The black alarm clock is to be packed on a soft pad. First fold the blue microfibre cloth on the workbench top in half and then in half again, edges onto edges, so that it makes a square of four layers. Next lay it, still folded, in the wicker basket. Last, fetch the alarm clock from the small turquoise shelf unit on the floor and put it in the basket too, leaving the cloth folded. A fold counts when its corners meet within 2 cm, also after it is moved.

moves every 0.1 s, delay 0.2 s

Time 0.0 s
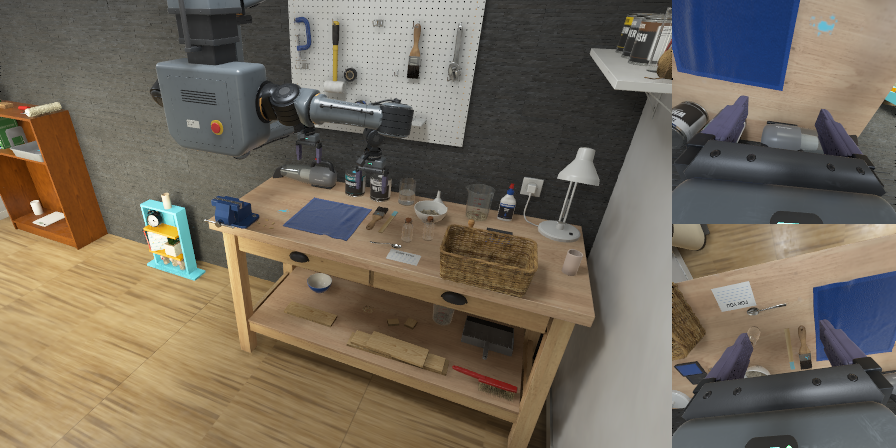C530 R534668614500600500409500541094e541580545 L467676714500600500409500541094e396639661

hold
B500500495
B499502483
B499503468
B499505453
B499506442
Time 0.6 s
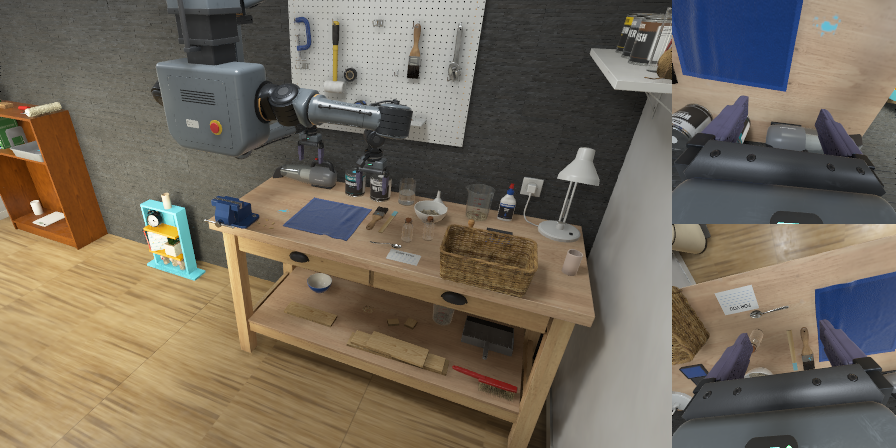C530 R534668607500600500411500546094e538580538 L473676711500600500411500546094e399639661

B498507435
B498507432
B498506434
B499505441
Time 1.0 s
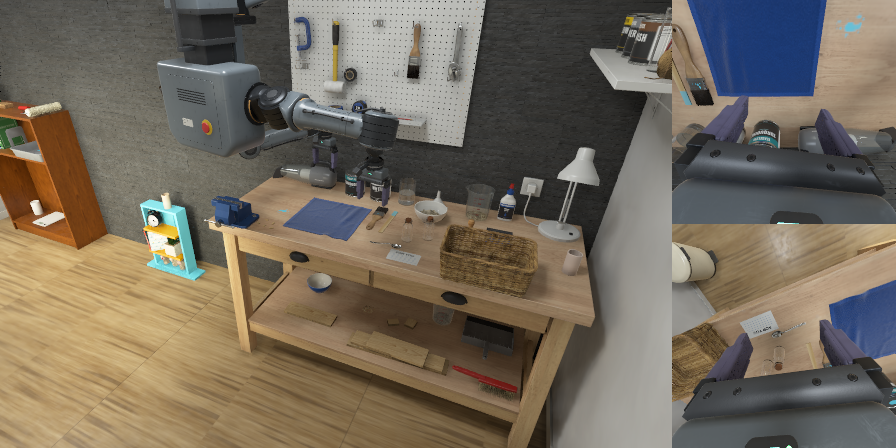C530 R531668582500600500422500562094e522580513 L491676696500600500422500562094e410639661

B499505451
B499504465
B499502480
hold
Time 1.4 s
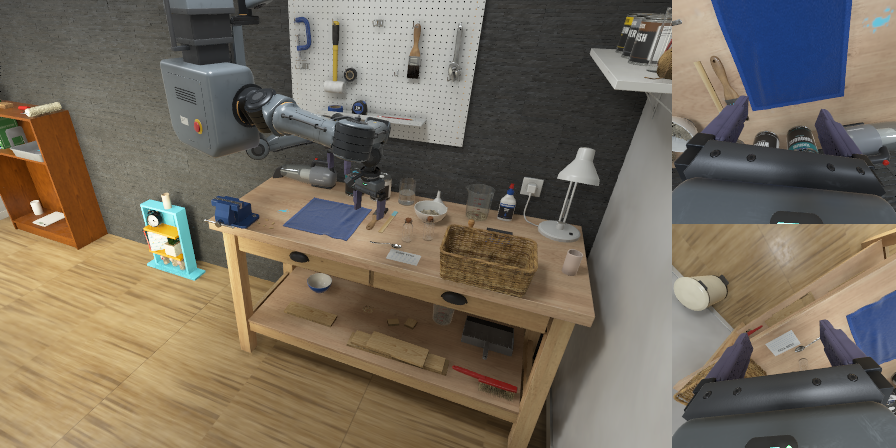C530 R526668563500600500432500573094e506580496 L504676681500600500432500573094e418639660

hold
hold
hold
hold
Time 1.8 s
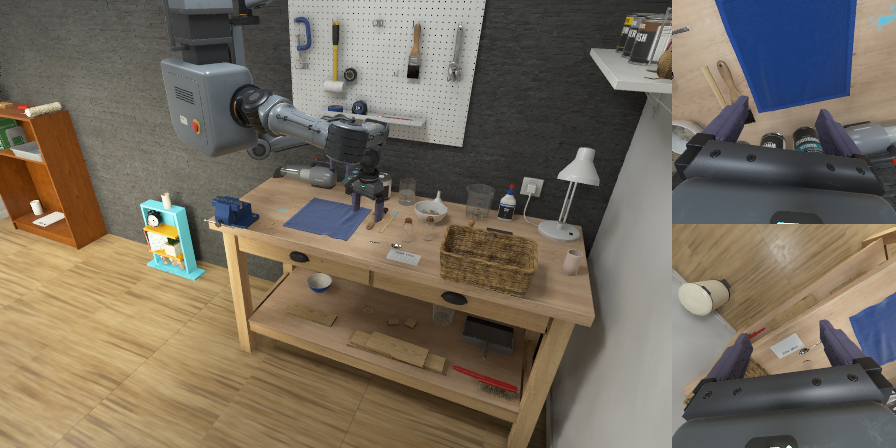C530 R526668562500600500433500574094e505580495 L505676680500600500433500574094e419639660

L501500501501501500500
L503498505504504499500
L507493513509509497500
L513489520515516495500
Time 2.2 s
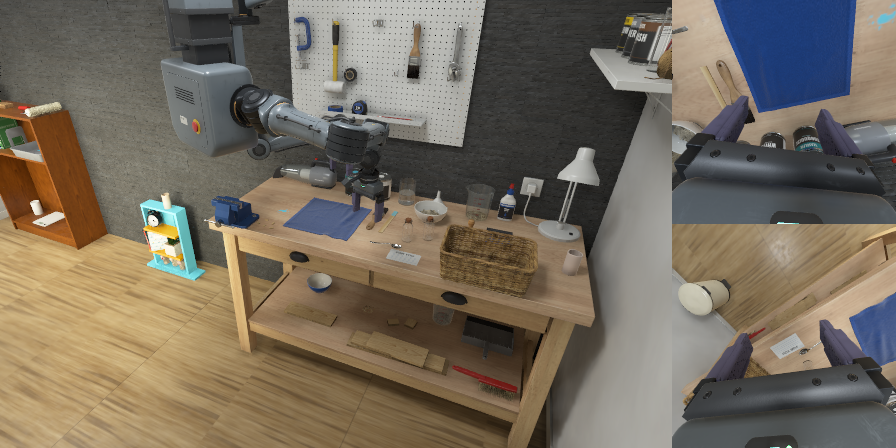C530 R526668561500600500433500574094e505580495 L506675681501600503435498576094e418638660

L518486526521523495500
L520484528526530496500
L520484527529535498500
L517488524530538502500
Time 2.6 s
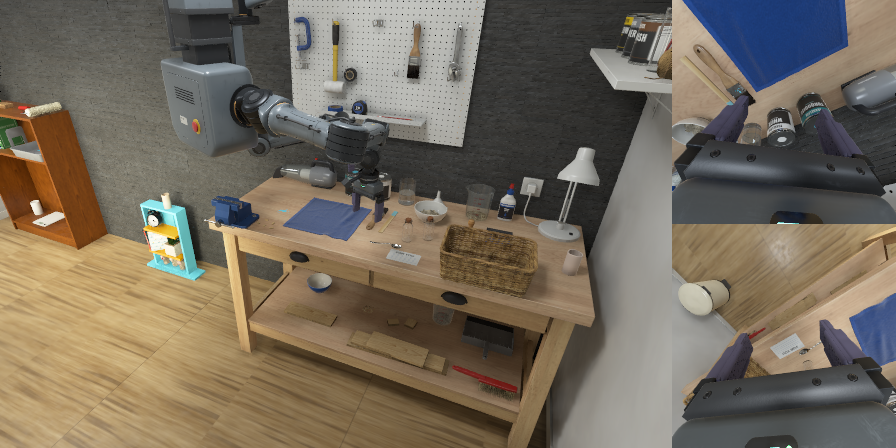C530 R526668561500600500433500574094e505580495 L512670690511596526457481588094e418637667

L512496521529540506500e491485540
L504505518526540511500e489483539
L494514518523537515500e487484536
L486521518520533517500e486484533
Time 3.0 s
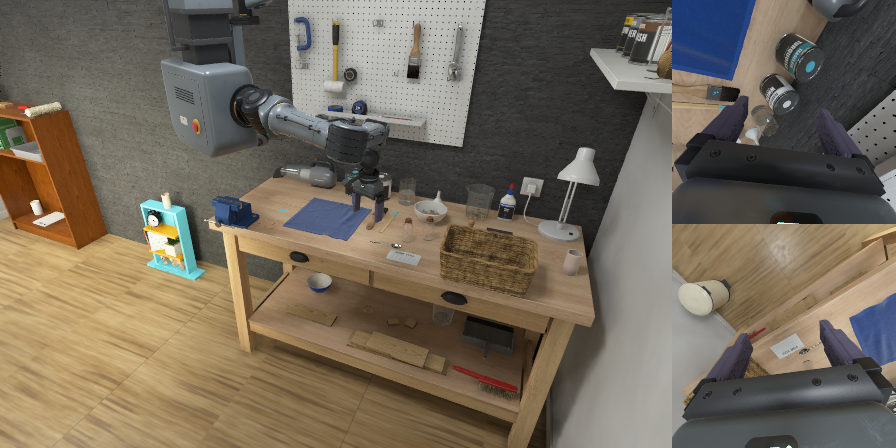C530 R526668562500600500433500574094e505580495 L518667701533577555520437575094e413630688

L480523518516527518500e487485528
L478522517511521517500e489487522
L481518514507515513500e491491516
L487512510505509509500e494495510
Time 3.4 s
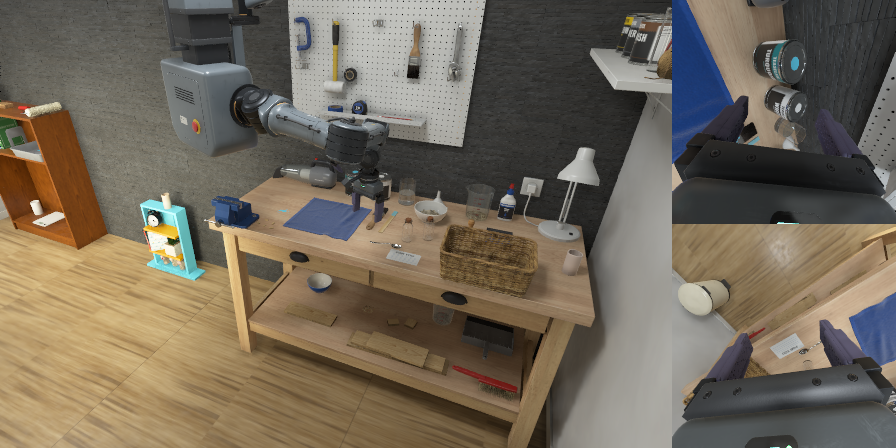C530 R526668562500600500433500574094e505580495 L510677709538572559563434540094e407623701

L494505504e497498503
Le500499500
L500500500
hold
